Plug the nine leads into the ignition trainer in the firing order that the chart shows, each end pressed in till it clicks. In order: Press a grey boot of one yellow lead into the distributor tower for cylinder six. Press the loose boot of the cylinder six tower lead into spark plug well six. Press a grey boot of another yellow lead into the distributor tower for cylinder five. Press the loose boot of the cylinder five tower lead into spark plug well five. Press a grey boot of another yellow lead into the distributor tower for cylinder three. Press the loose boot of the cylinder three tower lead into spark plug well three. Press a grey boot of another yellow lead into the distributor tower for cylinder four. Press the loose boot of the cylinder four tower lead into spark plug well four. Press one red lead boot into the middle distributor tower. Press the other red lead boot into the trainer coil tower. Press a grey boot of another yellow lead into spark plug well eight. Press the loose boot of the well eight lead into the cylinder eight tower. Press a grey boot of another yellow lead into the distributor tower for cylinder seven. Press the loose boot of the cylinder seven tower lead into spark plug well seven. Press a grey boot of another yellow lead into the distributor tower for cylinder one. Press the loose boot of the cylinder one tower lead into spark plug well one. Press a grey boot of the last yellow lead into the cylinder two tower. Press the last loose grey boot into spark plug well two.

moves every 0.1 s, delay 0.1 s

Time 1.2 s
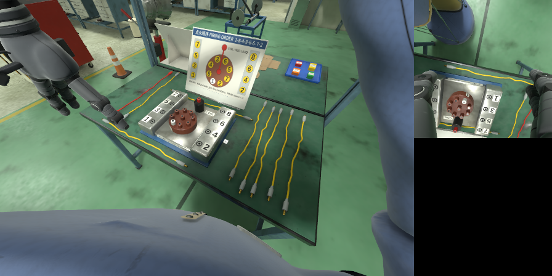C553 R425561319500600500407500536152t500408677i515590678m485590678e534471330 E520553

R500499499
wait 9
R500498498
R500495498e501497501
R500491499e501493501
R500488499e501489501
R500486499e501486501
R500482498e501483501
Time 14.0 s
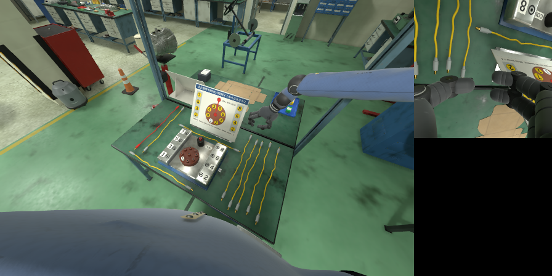C553 R583676409473595514411470535024t500476658i515522660m485522660e656538312 E520553

R504548519495504485500e451524543
R503549518494505483500e447534543
R503548517493506481500e444549538
R502548508491508480500e439555535
R500542502492508481500e439549529
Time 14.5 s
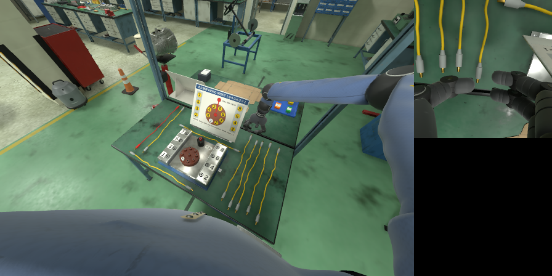C553 R587704418501600502410500545024t500476658i515522660m485522660e632555332 E520553

R499533499495505487500e458543515
R499523498e479533505
R500511498e491516501
R499503498
hold
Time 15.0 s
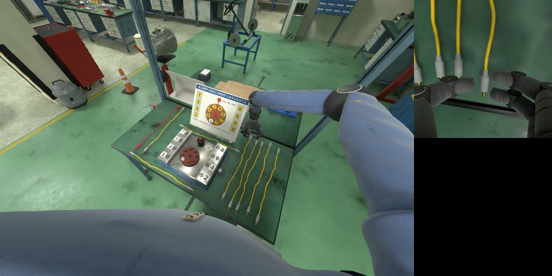C553 R588718418515599495414516549024t500476658i515522660m485523660e615573339 E520553

hold
hold
hold
R500498499
hold
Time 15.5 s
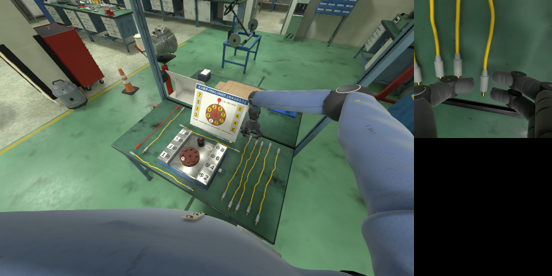C553 R588718418515599495415516549024t500476658i515522660m485523660e615573339 E520553

hold
R499498499
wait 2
R500500502502500502500
R501502505503500504500
R501504505503500504500
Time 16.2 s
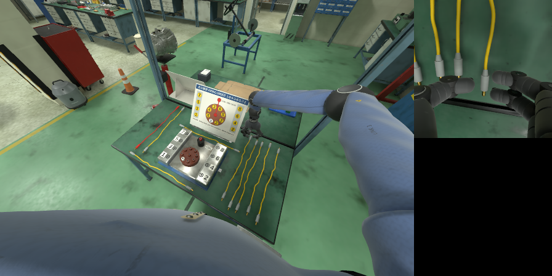C553 R589718418513599497414513550024t500476658i515522660m485523660e618574338 E520553

R501507503502500503500
R501511501
R500514500
R499512500
R500507499501500500500
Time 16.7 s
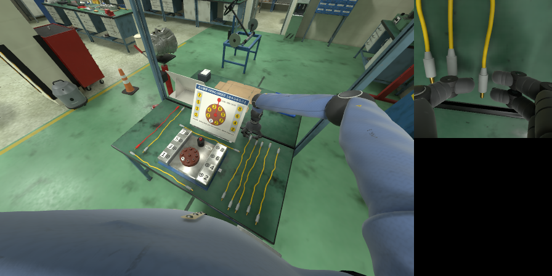C553 R589724420510600498414509550024t500476658i515522660m485523660e618578337 E520553

R500503499
hold
hold
hold
hold
R499500499
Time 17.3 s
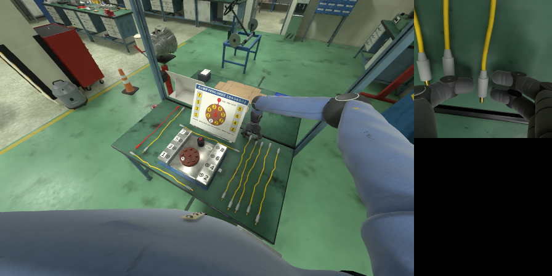C553 R590726420510600499414509550024t500476658i515522660m485523660e618580337 E520553

R499501499
R499502499
R499501499
R499498499
hold
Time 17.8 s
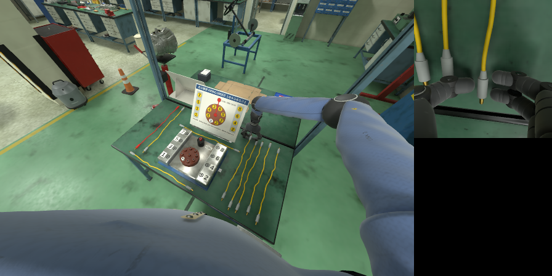C553 R590727420510600499414509550024t500476658i515522660m485523660e617580337 E520553

hold
hold
hold
hold
Rt500502500i500498500m500498500
Rt500505500i500495500m500495500
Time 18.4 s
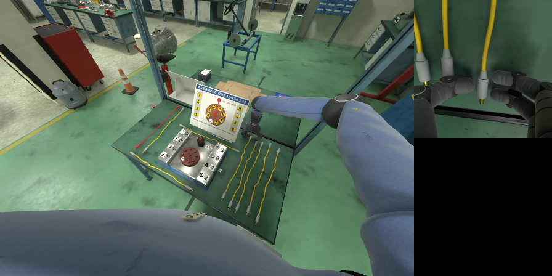C553 R590727420510600499414509550024t500476658i515522660m485523660e617580337 E520553

hold
Rt500504500i500495500m500495500
Rt500503500i500495500m500495500
Rt500503500i500495500m500495500
Rt500499500i500495500m500499500
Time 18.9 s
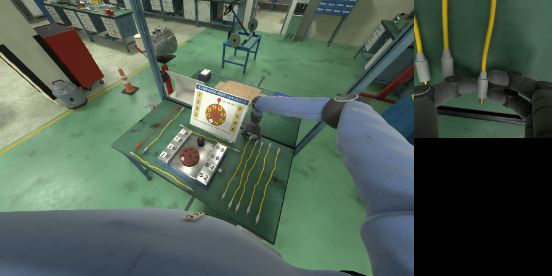C553 R590727420510600499414509550013t500481658i515516660m485516660e617580337 E520553

Rt500498500i500498500m500501500
Rt500505497i500497498m500496498
Rt500513493i500492495m500490495
Rt500514492i500491494m500489494
R498490499t500513493i500489494m500489495
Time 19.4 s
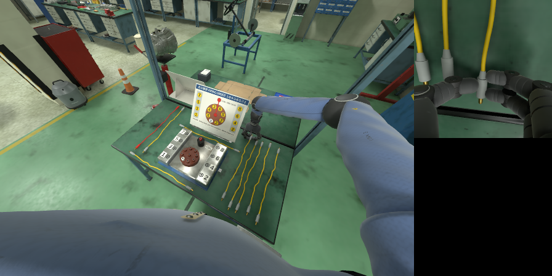C553 R590727420510600499414509550009t500482658i515513660m485514660e617580337 E520553

R499478499
R500470500499506502500
R500468500499515506500
R499470498498521509500t500514492i500488493m500488494
R500474496497522510500t500516491i500486492m500486493
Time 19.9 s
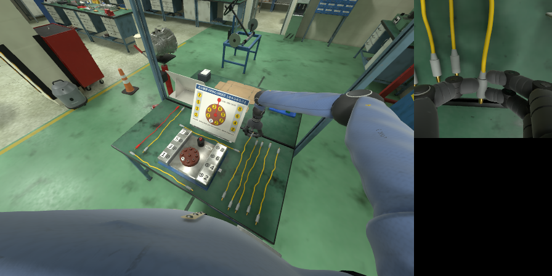C553 R590716420506600498419506559009t500483658i515513660m485514660e623575335 E520553

R499478493497523511500t500518489i500485491m500485492e519502489
R498480490497523511500
R498481485498523511500i500484490m500484491
R497483481499523512500
R495483479500523512500
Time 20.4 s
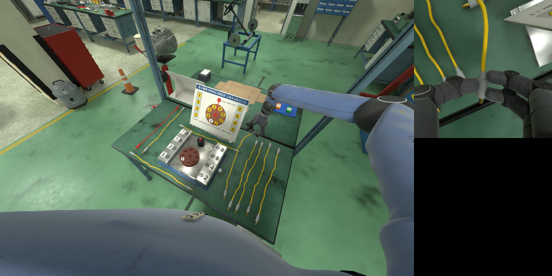C553 R589705416485599496451496587008t500483659i515514661m485514660e638575325 E520553

R490483479500523513500
R482483481501522514500
R475483482502522514500e530520462
R466481485503521515500
R458480487503519517500
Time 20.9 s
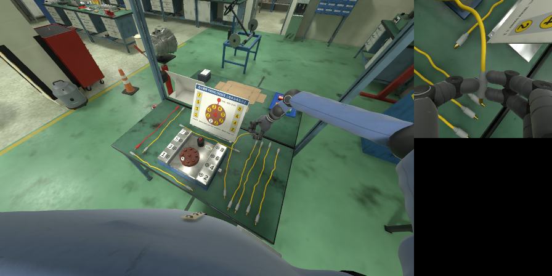C553 R579695405462592512499487599008t500483659i515513660m485514660e660586300 E520553

R453481489503514517500
R449482491504509517500e506527478
R447484491503503518500e501525484
R447485490503497518500e496525490
R448487487502495518500e494526491
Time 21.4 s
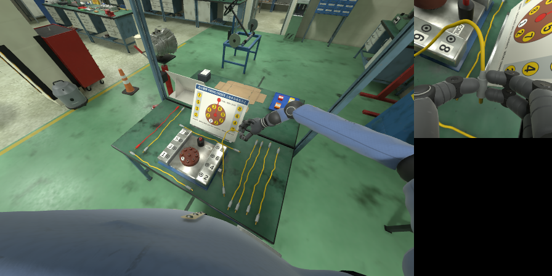C553 R556686401442578524521486597008t500483659i515513660m485514660e663596291 E520553

R448489483501496518500e493529490
R447491479501497518500e492532487
R449493477501499518500e491534485
R450495474500500518500e491537481
R451498470500501517500e490540477
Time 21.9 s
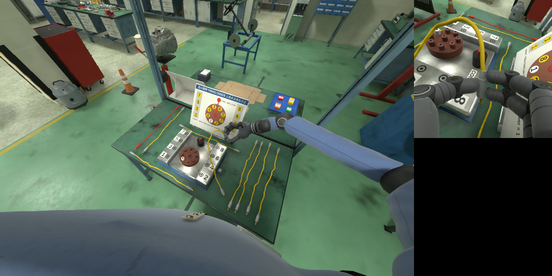C553 R525679391418552522520491598008t500483659i515513660m485514660e659615283 E520553

R452499469501502517500e488542473
R451500468501504517500e486544470
R450502469502505517500e482547469
R449503472503506517500e476549468
R452508484504508517500e468550471
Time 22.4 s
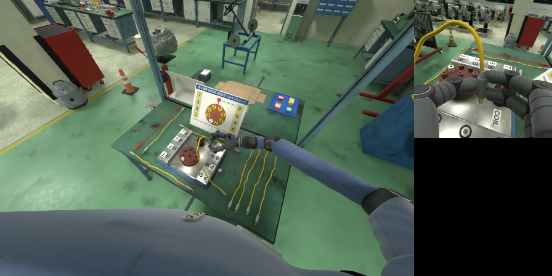C553 R499679376408526528528496596008t500483659i515513660m485514660e650638269 E520553

R455513497505509517500e461550476
R463516504504507512500
R472515507
R484509506
R492503501
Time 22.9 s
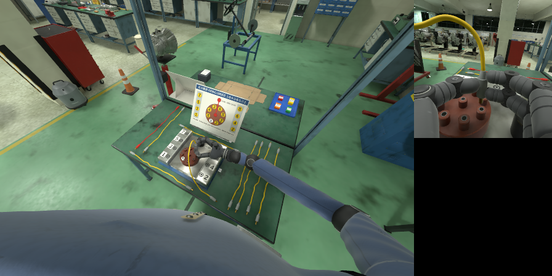C553 R482685376408506538538497593008t500483659i515513660m485514660e636654265 E520553

R498500499
hold
hold
hold
R498500500
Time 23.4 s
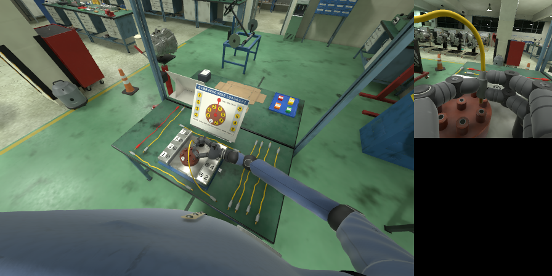C553 R480685376408506538538497592008t500483659i515513660m485514660e634655265 E520553

R498500500
R498500499
hold
hold
hold
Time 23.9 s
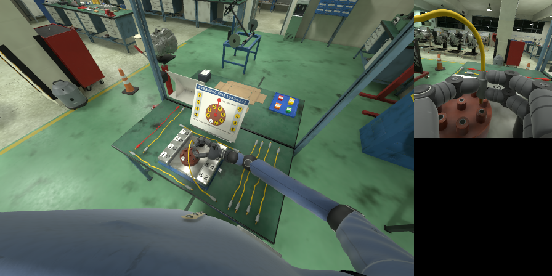C553 R480686376408506538538497592008t500483659i515513660m485514660e634655265 E520553

hold
R499506502499500501500
R499512504498500501500
R499511502
R499507500
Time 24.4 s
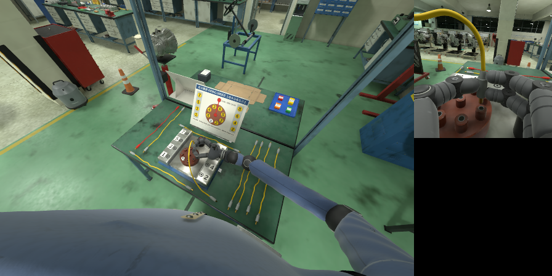C553 R480689377408506538538499592008t500483659i515513660m485514660e632656265 E520553

R499505499
R499504500
R499502500
hold
hold
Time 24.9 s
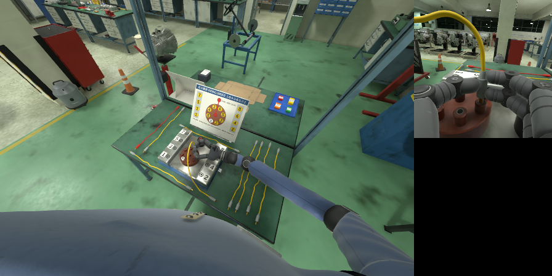C553 R480692377408506538538499592008t500483659i515513660m485514660e632657265 E520553

hold
R498504500
R498507500
R499510499e499500502
R499510499
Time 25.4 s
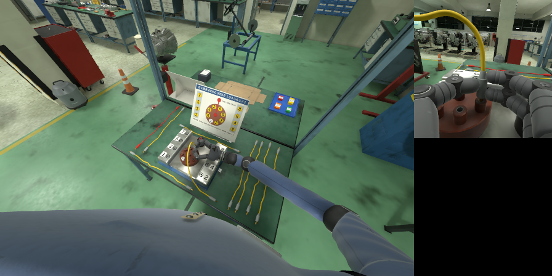C553 R480693378408506538538499592008t500483659i515513660m485514660e631657265 E520553

R499510500
R499510499
hold
hold
R499502499
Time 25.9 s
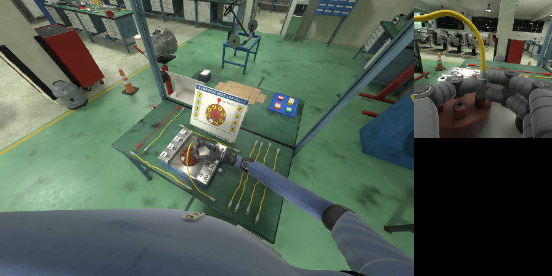C553 R480695378408505538538499592008t500483659i515513660m485514660e630657266 E520553

R499498499
hold
hold
Rt500514492i500488494m500488494
Rt500505497i500496498m500496498
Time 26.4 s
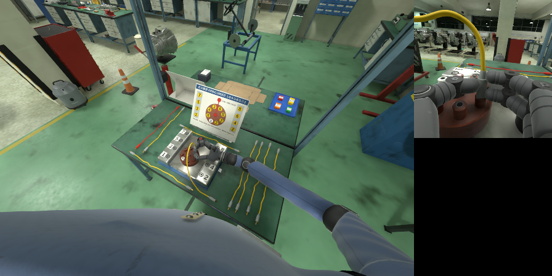C553 R480695377408506538538499592008t500483659i515513660m485514660e631657265 E520553

Rt500499500i500501500m500501500
Rt500498500i500502500m500502500
R498498500t500496500i500504500m500503500
Rt500495500i500505500m500504500
Rt500492501i500508500m500508500
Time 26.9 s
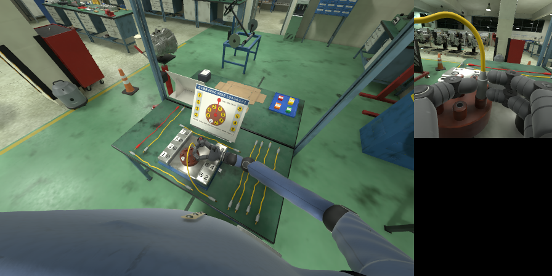C553 R480695377408506538538499592014t500480659i515516661m485516660e631657265 E520553

Rt500496500m500506500
hold
hold
R500499498t500501500i500500499
R508498495
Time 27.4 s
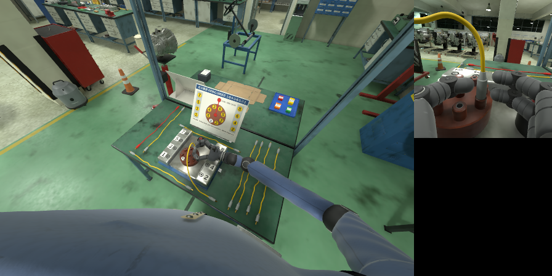C553 R480695377408506538538499592026t500475659i515523661m485523660e631657265 E520553

R519496492500499499500
R531491488498497497500
R540489487497495493500e539469499
R545492493496491489500e541457513
R548497501494487486500e536450526
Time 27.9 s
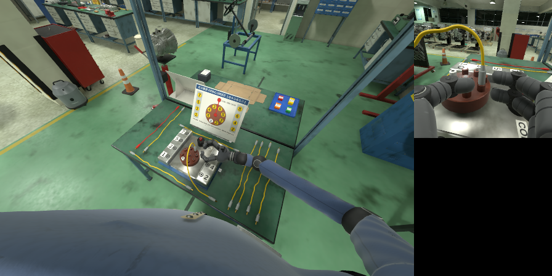C553 R496691372407514533533499594025t500476659i515522660m485523660e643649262 E520553

R549500507494486484500e530447533
R550502509495487482500e525446537
R549504508496487481500e519446538
R550505507496486479500
R549505505497486476500
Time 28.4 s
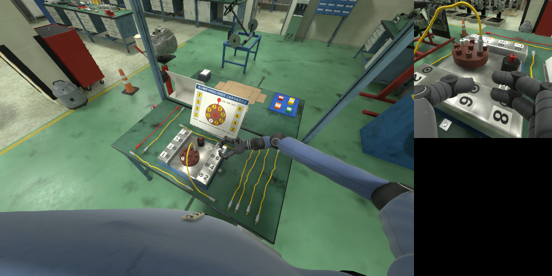C553 R526694375412547507509502600025t500476659i515523660m485523660e659617280 E520553

R549506503498487473500
R548506500499489472500e502448536
R548505499500490473500e501452530
R548505499501492475500e500459525
R547505499502493476500e499465520
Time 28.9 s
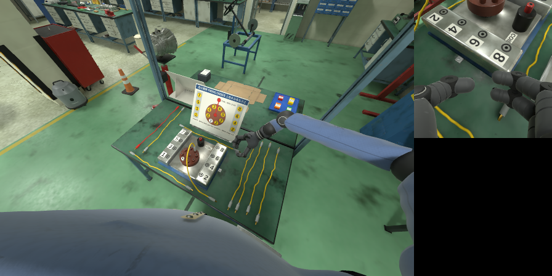C553 R551698375439579494493502600025t500476659i515523660m485523660e662597293 E520553

R543504499502495478500e499472514
R537504499502498481500e499478511
R525507498502500483500
R514508499502500486500
R505505499501500491500
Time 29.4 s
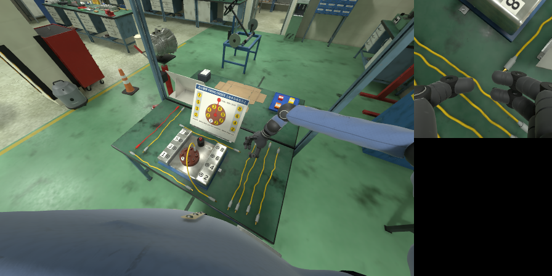C553 R571702374468595495490502599025t500476659i515523660m485523660e663583298 E520553

hold
R499499500
hold
R499499499
hold
R499499499
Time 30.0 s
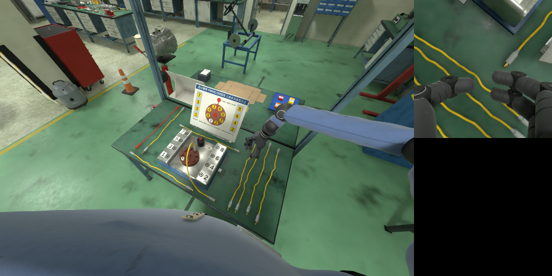C553 R572703374473596496490502599025t500476659i515523660m485523660e661582300 E520553

R499499498
hold
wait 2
B499501499
B496506496
B491512492
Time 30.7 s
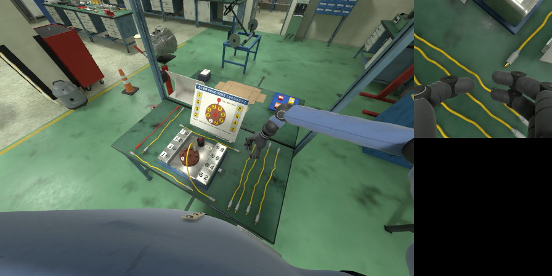C553 R572703374473596496490502599025t500476659i515523660m485523660e661582300 E520553

B486517487
B481524483
B477529479
B473534475
B469540472
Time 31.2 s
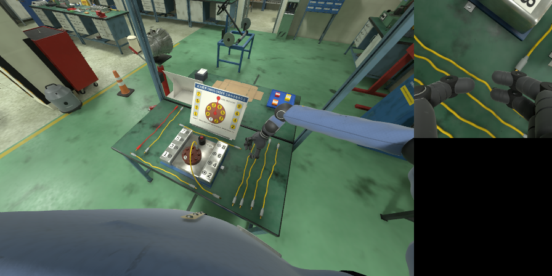C553 R572703373474596496490502599025t500476659i515523660m485523660e659582298 E520553

B466545469
B464547467
B461551464
B460553462
B458555461
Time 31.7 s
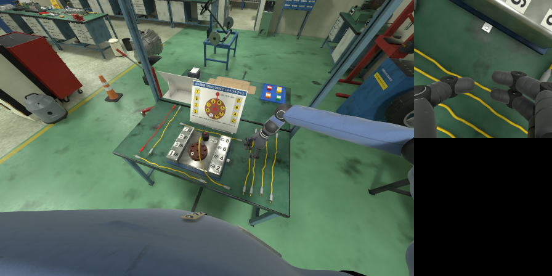C553 R572703374473596496490502599025t500476659i515523660m485523660e658582297 E520553

B457556461
B457558460
B457557460
B459554461
B460553463
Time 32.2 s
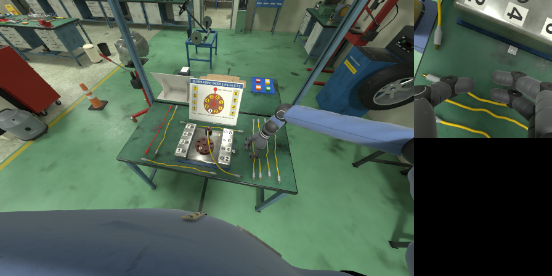C553 R572703374473596496490502599025t500476659i515523660m485523660e661582301 E520553

B462551465
B464548466
B466544469
B470539472
B473534475
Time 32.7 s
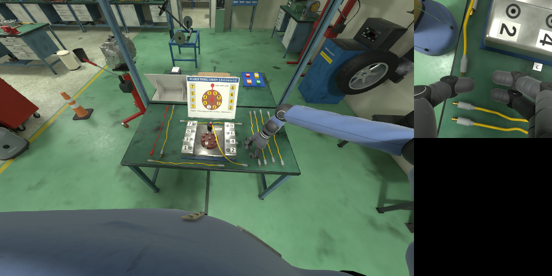C553 R573703374473596496490502599025t500476659i515523660m485523660e662583301 E520553

B478528480
B482523484
B486518488
B491511492
B497504497
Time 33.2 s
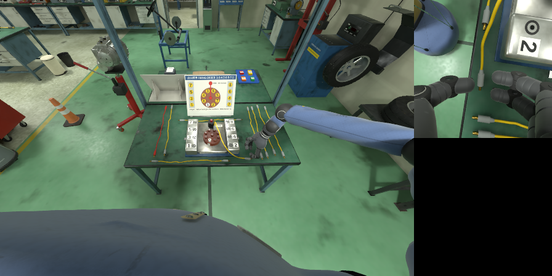C553 R573704374473596496490502599025t500476659i515523660m485523660e662583301 E520553

hold
hold
hold
hold
R500512499
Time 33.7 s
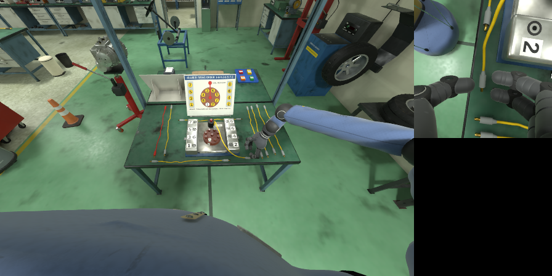C553 R572704374473596496490502599025t500476659i515523660m485523660e661582300 E520553

R504526500
R506532500500501499500
R505530500
R502517500
R500505499
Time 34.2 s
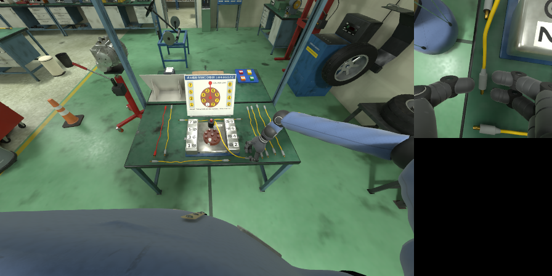C553 R575716374474596495490502600025t500476659i515523660m485523660e659589300 E520553

Re500498501
hold
hold
R498504500500501500500
R497509500
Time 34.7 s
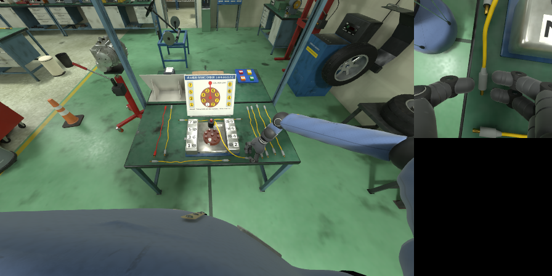C553 R575718374474597496490502600025t500476659i515523660m485523660e659590300 E520553

R495513499500501499500
R495513499
R496511499
R497508499
hold
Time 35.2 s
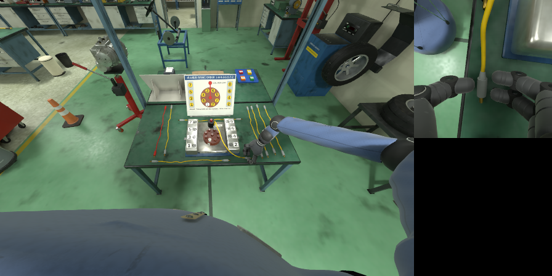C553 R573725374475597496492502600025t500476659i515523660m485523660e656594301 E520553

hold
hold
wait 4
Rt500505500i500495500m500495500
hold
Rm500495500
